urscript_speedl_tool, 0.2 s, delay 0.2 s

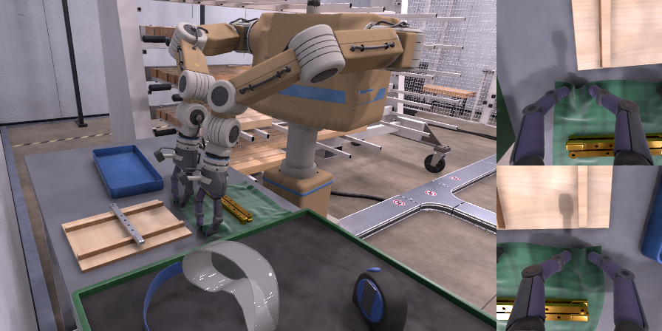R -168 442 831, -14 98 -10, -56 0 83, 25, tips 0 -21 147, 0 21 147. L -84 443 701, -15 98 -9, -57 -1 82, 30, tips 0 24 146, 0 -23 146. Base. Camera 459, 2 37 93, 100 -5 0

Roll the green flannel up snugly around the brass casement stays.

speedl(in_tool([0.000, 0.000, 0.000, 0.00, 0.00, 0.00]), a=5) # right
rq_move(251) # right
set_thumb([0.000, 0.000, 0.000]) # right
set_index([0.000, -0.014, 0.000]) # right
speedl(in_tool([0.000, 0.000, 0.000, 0.00, 0.00, 0.00]), a=5) # left
rq_move(210) # left
set_thumb([0.000, 0.000, 0.000]) # left
set_index([0.000, 0.014, 0.000]) # left
set_base([0.000, 0.000, 0.00])
